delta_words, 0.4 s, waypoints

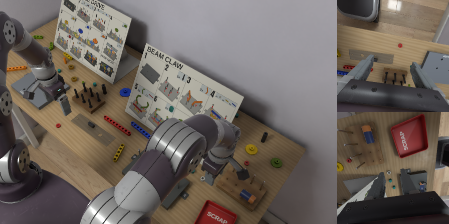R 145 895 474, -1 100 1, -64 0 -77, 40. L -398 891 758, 0 100 0, -76 0 65, 94. Base. Camera 1029, 0 78 63, 100 0 0

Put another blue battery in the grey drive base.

R right 99 down 8 near 19 tipright 1 L right 0 tipaway 0 B500500500
